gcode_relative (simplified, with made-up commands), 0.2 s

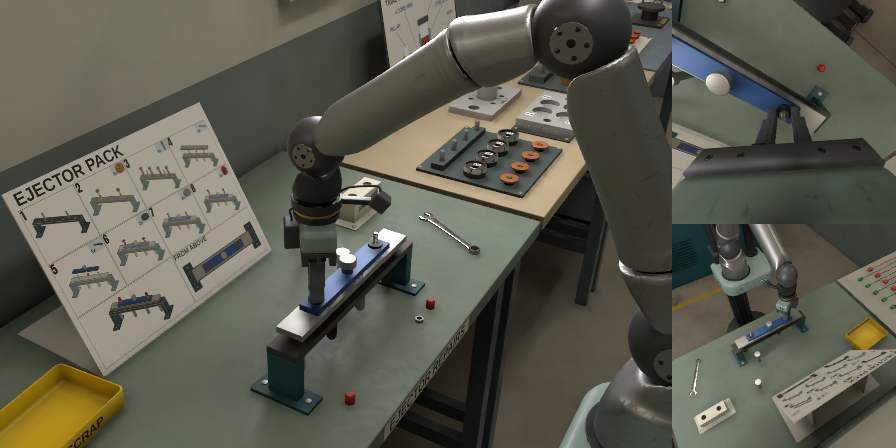R 515 46 140, 0 0 -100, -59 81 0, 20. Camera 11 841 795, 44 -74 -50, -86 -52 1

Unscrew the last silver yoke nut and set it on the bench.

G91 G1 X0.0 Y0.0 Z0.0 A0.0 B0.0 C-0.4 S20.2
